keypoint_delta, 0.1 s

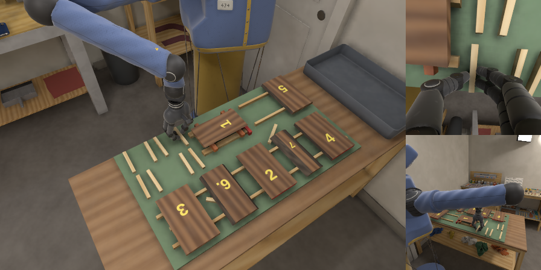R -95 996 761, 0 100 0, -82 0 -57, 11, tips 0 -19 176, 15 15 178, -15 14 178. Base. Camera 1032, 1 80 60, 100 -1 0

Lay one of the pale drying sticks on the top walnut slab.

R501491500491499493509499506t500525488i500481492m500481492 B500500500
